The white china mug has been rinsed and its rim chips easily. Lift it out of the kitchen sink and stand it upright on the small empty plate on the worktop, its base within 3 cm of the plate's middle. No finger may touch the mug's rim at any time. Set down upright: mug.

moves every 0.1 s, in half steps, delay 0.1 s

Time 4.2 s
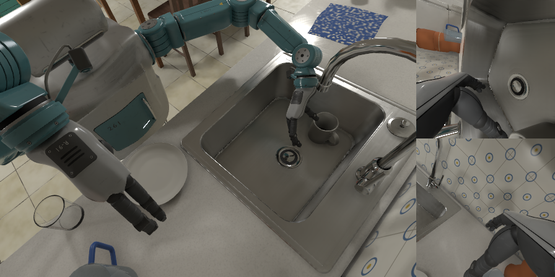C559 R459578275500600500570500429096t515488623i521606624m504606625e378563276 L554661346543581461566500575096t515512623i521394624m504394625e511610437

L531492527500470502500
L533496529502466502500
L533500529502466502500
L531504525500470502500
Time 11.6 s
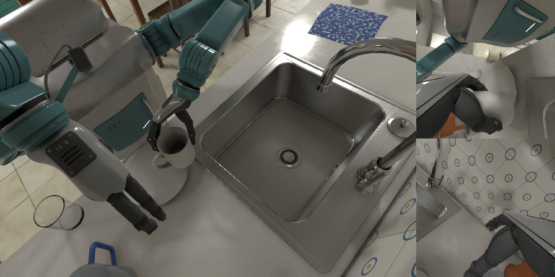C559 R459578275500600500570500429096t515488623i521606624m504606625e378563277 L457626321508584447599499512067t515494624i521413625m504410625e510585412

L417510479498512500500e481480436
L432518483498506500500e480480448
L450524487e482484460
L469526491e487490473
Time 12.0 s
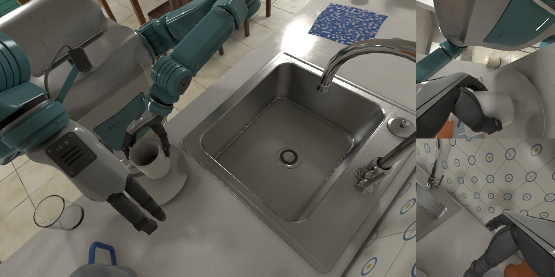C559 R459578275500600500570500429096t515488623i521606624m504606625e378563277 L442628316503584446600499505067t515494624i521413625m504410625e506580398

L485526496e494502483
L496516498e502504496
L498508502e500502498
L500500502e498498500
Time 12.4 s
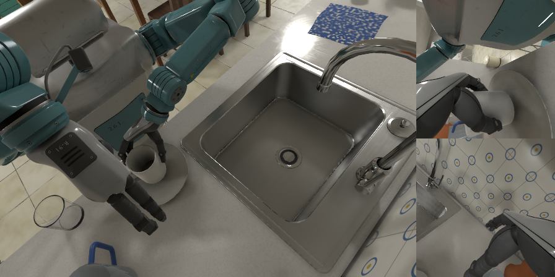C559 R459578275500600500570500429096t515488623i521606624m504606625e378563277 L437634315503584446600499505067t515494624i521413625m504410625e505580393

hold
hold
L500498500t502465494
hold
L500500500
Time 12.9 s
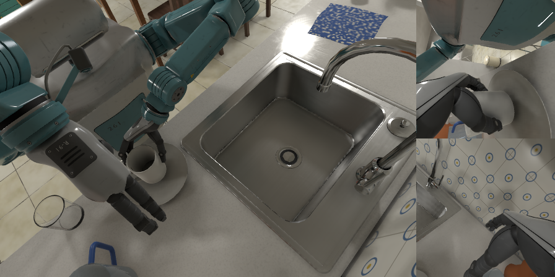C559 R459578275500600500570500429096t515488623i521606624m504606625e378563277 L437634315503584446600499505067t515494624i521413625m504410625e505579393

L500504500
L500508500
L500510502
L500510502
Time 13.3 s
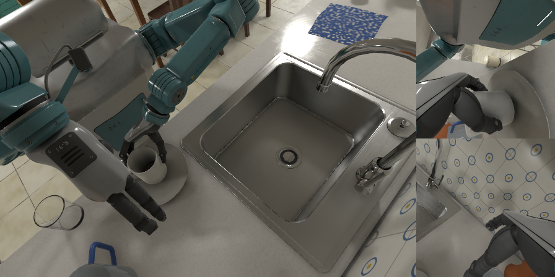C559 R459578275500600500570500429096t515488623i521606624m504606625e378563277 L437635315503584446600499505067t515494624i521413625m504410625e505580393

L500508500
L500508500
L500510500
L500510500
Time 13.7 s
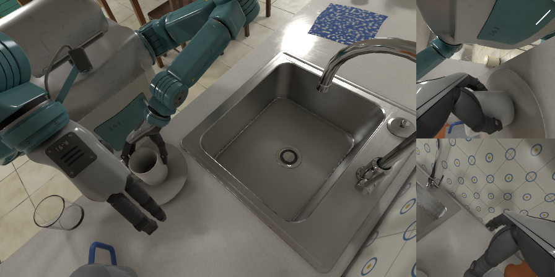C559 R459578275500600500570500429096t515488623i521606624m504606625e378563277 L437637315503584446600499505067t515494624i521413625m504410625e505581393

L500498500
hold
L500498500
hold
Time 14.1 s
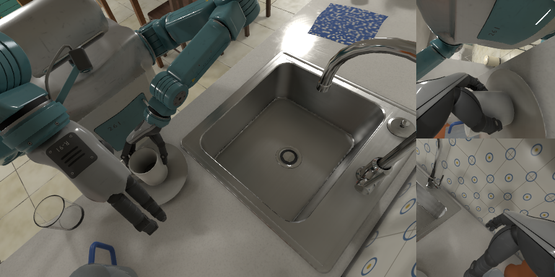C559 R459578275500600500570500429096t515488623i521606624m504606625e378563276 L437637315503584446600499505067t515494624i521413625m504410625e505581393

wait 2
L500500500t501477498i499515499m500510499
Lt500494500i500503500m500502500
Lt500501500i500499500m500499500
Lt500501500i500498500m500498500
Lt500501500i500498500m500498500
Lt500501500i500498500m500497500
Lt500508500i500494500m500494500
Lt500510500i500491500m500492500
Lt500507500i500494500m500495500
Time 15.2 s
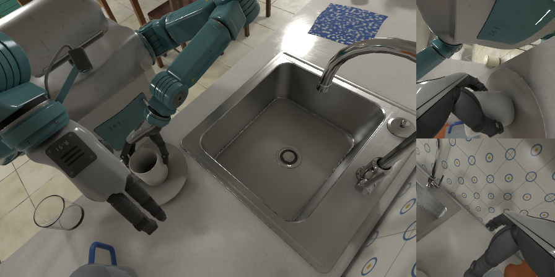C559 R459578275500600500570500429096t515488623i521606624m504606625e378563277 L437637315503584446600499505076t515499624i521409625m504405625e505581393

Lt500501500m500499500
L500496504m500502500
L500486514
L499470524
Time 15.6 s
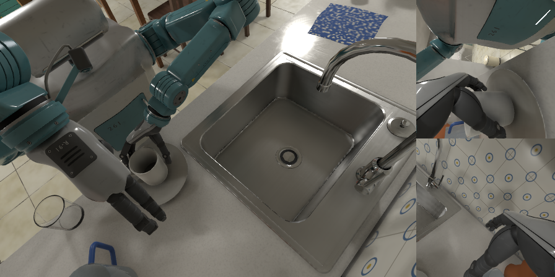C559 R459578275500600500570500429096t515488623i521606624m504606625e378563277 L437637315503584446600499505087t515505624i522403625m504401625e505581393

L498454534
L498440538e503484542
L500426534e498480540
L499418526e493476533
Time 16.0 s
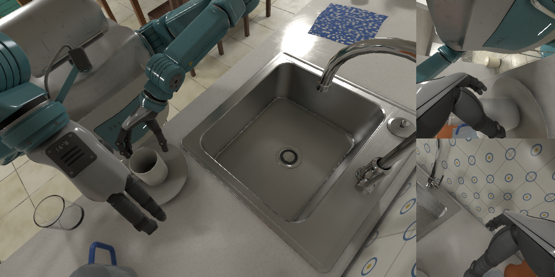C559 R459578275500600500570500429096t515488623i521606624m504606625e378563277 L437628321503584446600499505086t515504624i522403625m504402625e506578400

L498420518e493478525
L499428512e492482515
L501440508e493486509
L501450506e493486507
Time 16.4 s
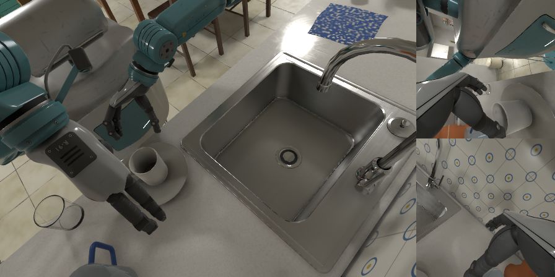C559 R459578275500600500570500429096t515488623i521606624m504606625e378563276 L437611326503584446600499505086t515504624i522403625m504402625e504573406

L499460506e494490505
L498472504e494492503
L500486500e498496502
Le498496502
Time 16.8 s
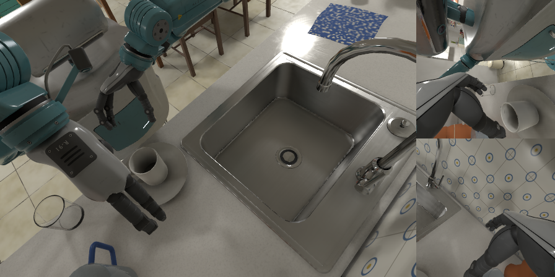C559 R459578275500600500570500429096t515488623i521606624m504606625e378563276 L436603327503584446600499505086t515504624i522403625m504402625e503571407

hold
hold
hold
hold
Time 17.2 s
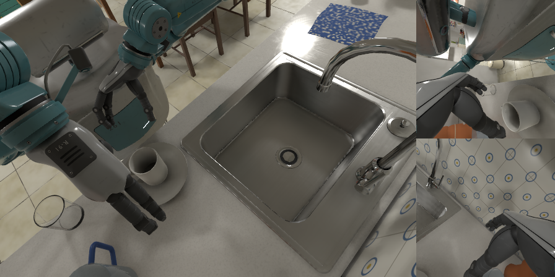C559 R459578275500600500570500429096t515488623i521606624m504606625e378563277 L437602327503584446600499505086t515504624i522403625m504402625e502571407

hold
hold
hold
hold
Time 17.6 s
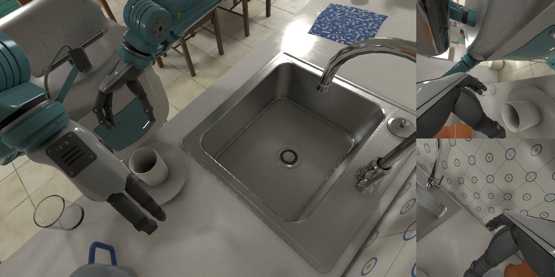C559 R459578275500600500570500429096t515488623i521606624m504606625e378563277 L437602327503584446600499505086t515504624i522403625m504402625e502571407

hold
hold
hold
hold
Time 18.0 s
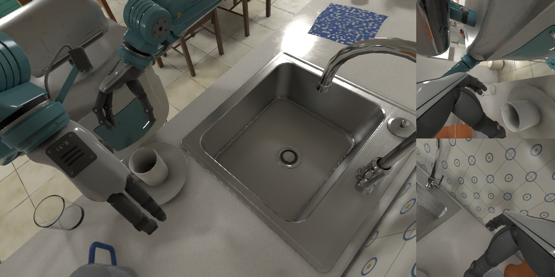C559 R459578275500600500570500429096t515488623i521606624m504606625e378563277 L437602327503584446600499505086t515504624i522403625m504402625e502571407

done
